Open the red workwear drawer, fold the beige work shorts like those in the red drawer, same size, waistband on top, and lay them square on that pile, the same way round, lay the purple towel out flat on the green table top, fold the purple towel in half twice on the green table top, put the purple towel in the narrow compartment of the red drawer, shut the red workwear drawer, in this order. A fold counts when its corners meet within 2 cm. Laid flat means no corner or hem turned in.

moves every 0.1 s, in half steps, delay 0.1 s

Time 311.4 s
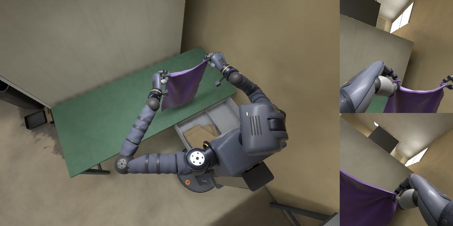C568 R551686412453564561461423551000t515542623i517551624m506545563r490543556l478542551e638729387 L496686382560542568553543427000t515456622i517445624m507455563r490457556l478458551e451690255

B487499558
R499498497 L500498496 B486499563
B484499567
R499498497500498500500 B483499572
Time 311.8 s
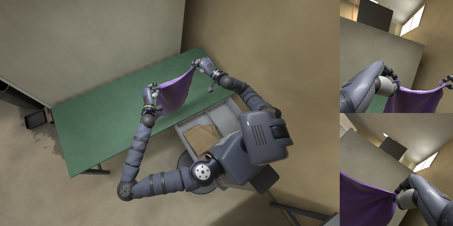C568 R530686398443564551453423543000t514542623i517551624m506545563r490543556l478542551e620729389 L481686359548543577565542437000t515456622i517445624m507455563r490457556l478458551e460690224

R502498497 B482499575
B481499578
Rt507538477 B481499581
L501498498 B481498584
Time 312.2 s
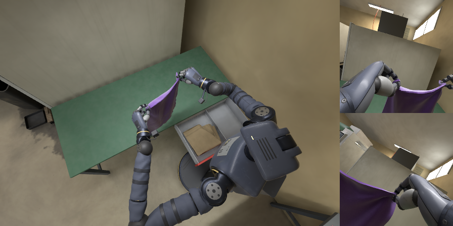C568 R508686375433564537444423531000t514542623i517551624m506545563r490543556l478542551e598729386 L470686325529543586578542453000t515456622i517446624m507455563r490457556l478458551e480690189

B481498585
L501500498500498500500 B480498585
B480498584
B480498585
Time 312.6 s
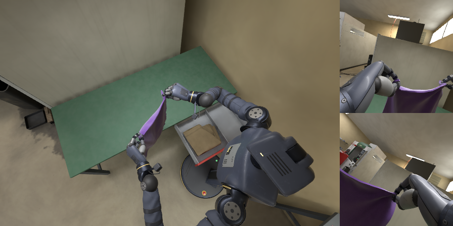C568 R490686343426564518438423516000t514542623i517550624m506545563r490543556l478542551e574729377 L465686286506543590587542475000t515456622i517446624m507455563r490457556l478458551e510690157

B480498584
B481498582
B482498579
L499500502 B482498576
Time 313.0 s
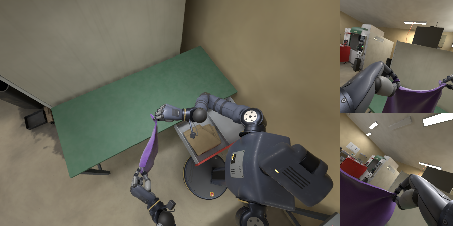C568 R481686309423564499436423500000t513542623i517550624m506545563r490543556l478542551e554729363 L472686248483542589591542497000t515456622i517446624m507455563r490457556l478458551e547690134

B483498572
B484499568
B485499564
B486499561
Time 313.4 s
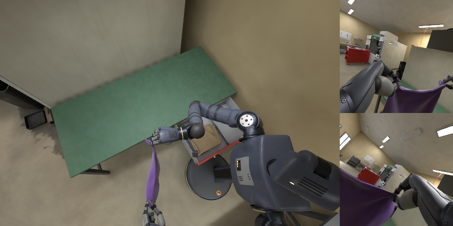C568 R481686280425564483437423486000t513541623i517550624m506545563r490543556l478542551e540729348 L484686217465542583589542517000t515456622i517446624m507455563r490457556l478458551e580690122

B487499556
L499500502 B488499549
R501500503 B490499543
R500500504 B492499537
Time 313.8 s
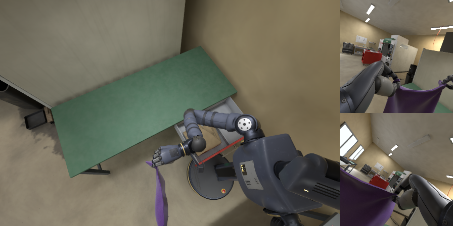C568 R484686257429564471441423476000t513541623i517549624m506545563r490543556l478542551e533729335 L498686196452542577585542531000t515456622i517446624m507455563r490457556l478458551e606690118

L498500503 B493499530
B495499523
L498500503 B497499516
R498500503 L498498503 B498499510
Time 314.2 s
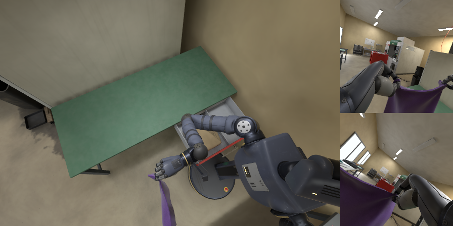C568 R488686247431564465443423472000t513541623i517549624m506545563r490543556l478542551e530729329 L506686187445542572583542538000t515456622i517446624m507455563r490457556l478458551e619691118

L496500502500502500500 B501499504
R501500503 B509499500
B520499500
L493502500 B530500504
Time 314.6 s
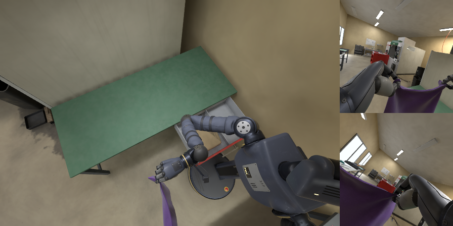C568 R487685247431564465443423472000t512541623i517549624m506545563r490543556l478542551e527729329 L505686187446542573583542537000t515456622i517446624m507455563r490457556l478458551e614690117

B540500507
B549500506
B556500504
B561501505
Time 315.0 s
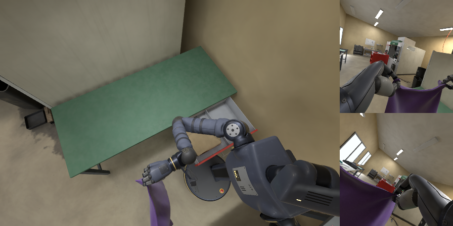C568 R468686241431564465443423471000t512541623i517549624m506545563r490543556l478542551e507729323 L487686181446542573583542537000t515456622i517446624m507455563r490457556l478458551e596690111

B564501505
B566501503
B566501501
B564501501
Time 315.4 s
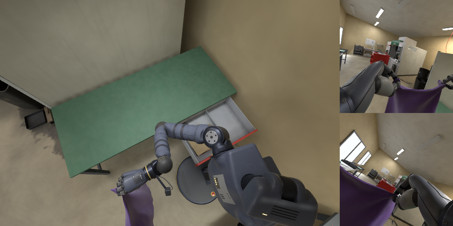C568 R442686232432564465443423471000t512541623i517549624m506545563r490543556l478542551e480729314 L460686172445543572583542538000t515456622i517446624m507455563r490457556l478458551e570690102

B559501501
B554501500
B547501499
B538501499
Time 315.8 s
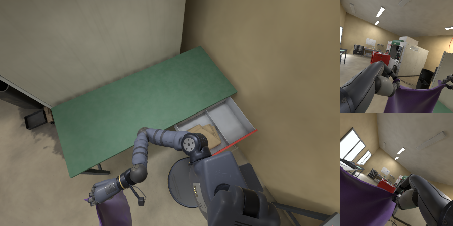C568 R417686223432564465443423471000t512541623i517549624m506545563r490543556l478542551e458729306 L436686164445543572583542538000t515456622i517446624m507455563r490457556l478458551e548690095

B527501498
B517500498
B507500497
B502500495
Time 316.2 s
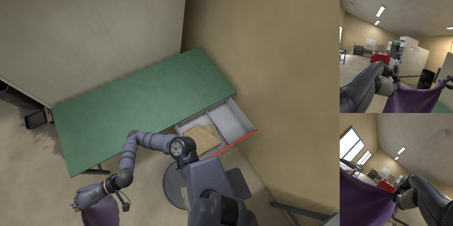C568 R407686220432564465443423471000t512541623i517549624m506545563r490543556l478542551e450729304 L426687160446543572583542538000t515456622i517446624m507455563r490457556l478458551e540690093

B503500488
B507500480
B510500473
L487504501 B513500466
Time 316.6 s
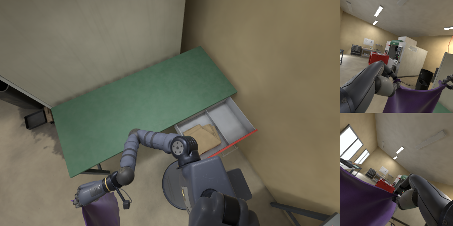C568 R407685226430564467442423473000t513541623i517549624m506545563r490543556l478542551e451729308 L424686165448542574584542534000t515456622i517446624m507455563r490457556l478458551e530690093

R492504502 B516500458
R500500504500502500500 B518500451
L502498504 B520499445
B522499440
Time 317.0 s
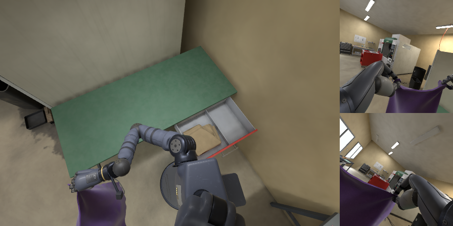C568 R399686243427564477439423481000t513541623i517549624m506545563r490543556l478542551e455729319 L408686181458542580588542523000t515456622i517446624m507455563r490457556l478458551e503690095

Li508536476 B525499435
R496502502i508464475 L496502502 B527499431
B528498425
B529498421
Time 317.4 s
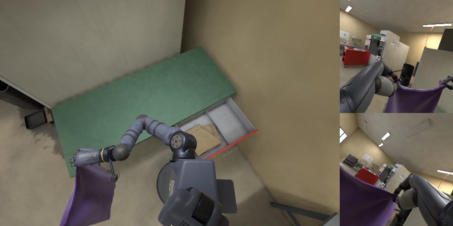C568 R393686270423564492436423494000t513541623i517550624m506545563r490543556l478542551e464729335 L389686207475542587591542506000t514455621i517446624m507455563r490457556l478458551e465691106

B530498419
R504498505 L504498505 B531498418
B532498415
Ri508463474 B532497414
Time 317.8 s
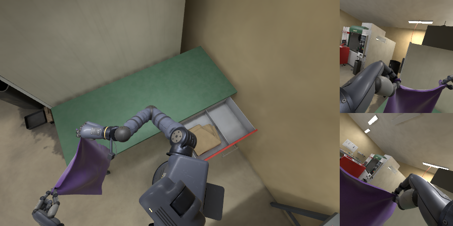C568 R394686304424564511437423509000t513541623i517550624m506545563r490543556l478542551e478729350 L375686245496542590589542484000t514455621i517446624m507455563r490457556l478458551e423691128

R501500503 B532497413
B532497415
B532497418
Lt507468480 B531498420
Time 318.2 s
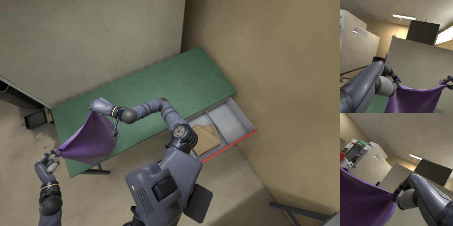C568 R403686339429564530441423525000t514542623i517550625m506545563r490543556l478542551e497729362 L370686286520542588582542462000t514455621i517446624m507455563r490457556l478458551e387691161

B530498423
B528498425
B527498428
B525498434
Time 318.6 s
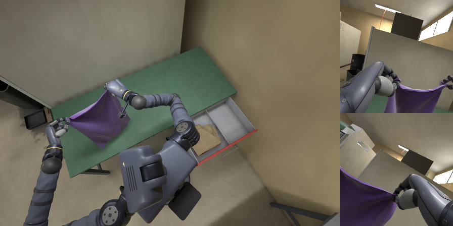C568 R419686368438564545448423538000t514542623i517551625m506545563r490543556l478542551e515729369 L375686324539542582571542444000t513454621i517445624m507455563r490457556l478458551e363691197

R501500498 B523498440
L502498497 B521498446
B519499452
B516499459
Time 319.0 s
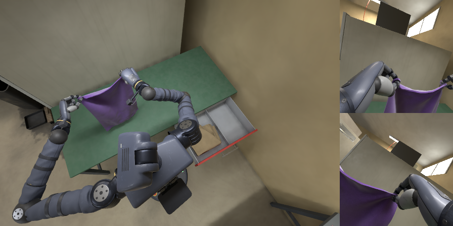C568 R436686387447564555456423546000t515542623i517551625m506545563r490543556l478542551e529729371 L384686352553543573560542432000t513454621i517445624m507455563r490457556l478458551e351691227

R500498496 B513499465
B511499471
L500498496 B508499479
R499498497 B505499487
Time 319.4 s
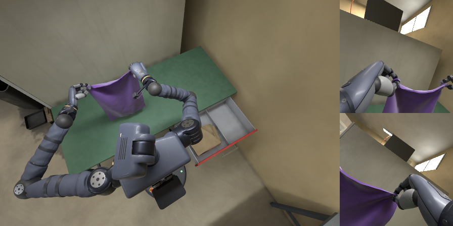C568 R446686396452564560461423550000t515542623i517551625m506545563r490543556l478542551e536729371 L391686366560542568553542426000t513454621i517445624m507455563r490457556l478458551e346690243

R498498496 B503499494
L499498494 B508499498
B521499500
B537499502
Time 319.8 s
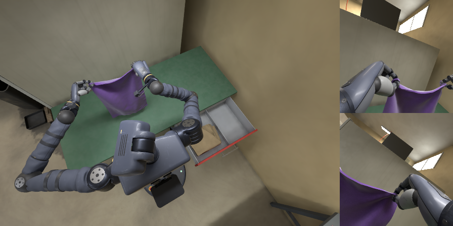C568 R448685398454564562462423551000t515542623i517551625m506545563r490543556l478542551e536729374 L393685369561542567552542426000t513454621i517445624m507455563r490457556l478458551e344690249

L494508517 B547500504
B551500505
B547500504
B536500503
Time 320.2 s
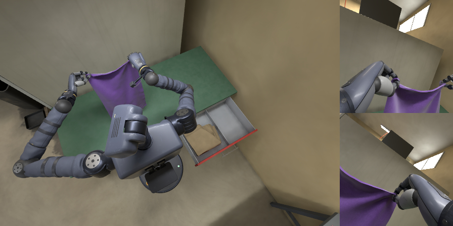C568 R438686418454564561462423552000t515542623i517551625m506545563r490543556l478542551e526729392 L382687389561543566552542425000t513454621i517445624m507455563r490457556l478458551e334690267

B521500503
hold
hold
hold
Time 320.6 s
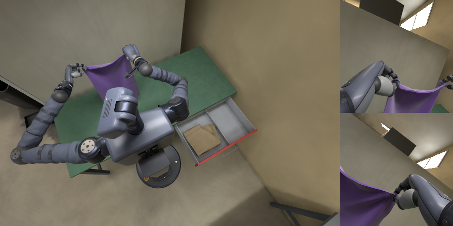C568 R432687425453565561461424551000t515542623i517551625m506545563r490543556l478542551e522729398 L377687396561543567553541426000t513454621i517445624m507455563r490457556l478458551e332690270

hold
hold
hold
hold
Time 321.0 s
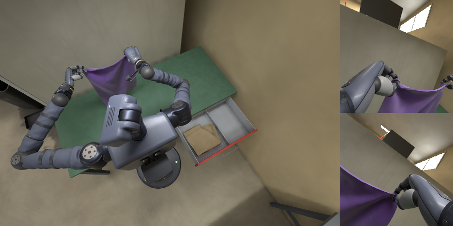C568 R434686423453564561461423551000t515542623i517551625m506545563r490543556l478542551e523729397 L379686394561542567552542426000t513454621i517445624m507455563r490457556l478458551e332690271

hold
hold
hold
hold
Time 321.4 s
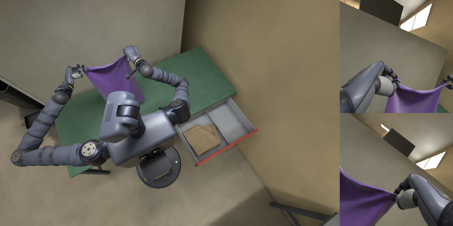C568 R434686423453564561461423551000t515542623i517551625m506545563r490543556l478542551e523729397 L379686394561542567552542426000t513454621i517445624m507455563r490457556l478458551e332690271

hold
hold
hold
hold
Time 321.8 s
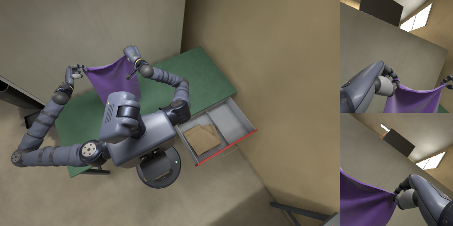C568 R434686424454564561461423551000t515542623i517551625m506545563r490543556l478542551e523729397 L378686395561543567552542426000t513454621i517445624m507455563r490457556l478458551e332690271

hold
hold
hold
hold
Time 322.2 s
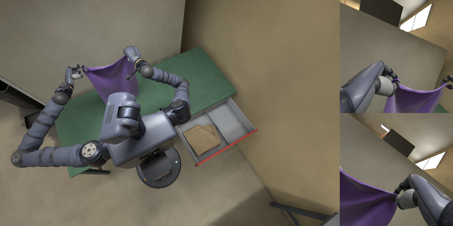C568 R434686423453564561461423551000t515542623i517551625m506545563r490543556l478542551e523729397 L379686394561542567552542426000t513454621i517445624m507455563r490457556l478458551e332690271

hold
hold
hold
hold
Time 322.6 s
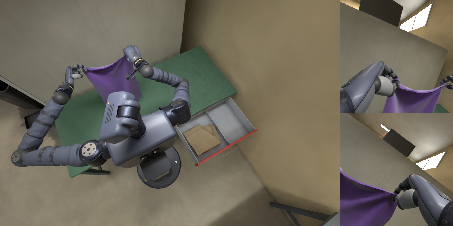C568 R434686423454564561461423551000t515542623i517551625m506545563r490543556l478542551e523729397 L379686394561542567552542426000t513454621i517445624m507455563r490457556l478458551e332690271

hold
hold
hold
hold
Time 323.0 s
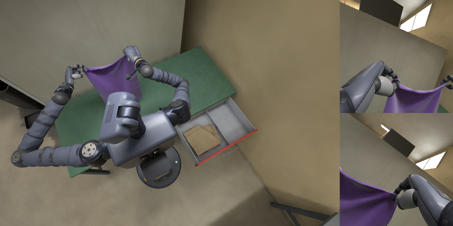C568 R434686423454564561461423551000t515542623i517551625m506545563r490543556l478542551e523729397 L379686394561542567552542426000t513454621i517445624m507455563r490457556l478458551e332690271

hold
hold
hold
hold
